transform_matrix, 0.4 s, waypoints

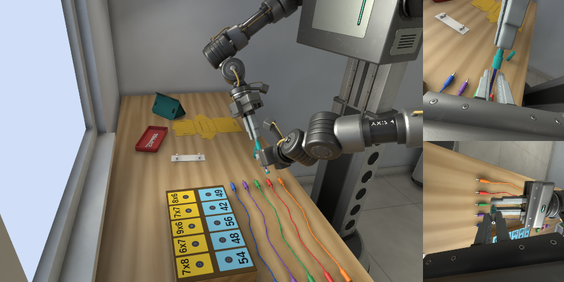R 441 50 903, -7 60 -80, -11 79 60, 10. L 437 95 853, -10 -80 -59, -99 3 12, 13. Base. Camera 935 707 1323, -41 -78 -48, -89 45 3
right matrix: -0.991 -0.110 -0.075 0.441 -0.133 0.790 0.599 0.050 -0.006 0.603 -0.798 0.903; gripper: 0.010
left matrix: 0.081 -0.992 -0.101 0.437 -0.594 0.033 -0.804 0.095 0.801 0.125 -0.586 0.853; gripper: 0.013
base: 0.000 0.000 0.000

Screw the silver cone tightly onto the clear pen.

right matrix: -0.995 -0.066 -0.080 0.442 -0.101 0.795 0.599 0.050 0.024 0.604 -0.797 0.904; gripper: 0.020
left matrix: 0.081 -0.992 -0.101 0.436 -0.594 0.033 -0.803 0.095 0.800 0.125 -0.587 0.853; gripper: 0.000
